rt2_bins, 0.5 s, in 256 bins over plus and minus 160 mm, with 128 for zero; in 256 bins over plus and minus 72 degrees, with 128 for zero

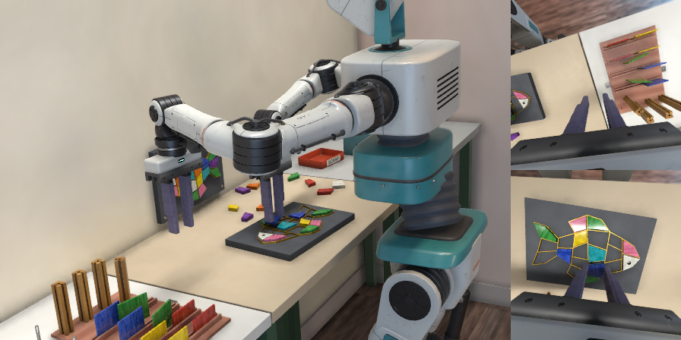R 389 48 55, 0 0 -100, 12 99 0, 37. L 401 435 175, 0 0 -100, 16 99 0, 34. Base. Camera -524 1591 751, 50 -81 -30, -86 -51 -8

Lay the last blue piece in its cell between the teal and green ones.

0 128 128 123 128 128 128 194 128 128 128 128 128 128 187 128 128 128
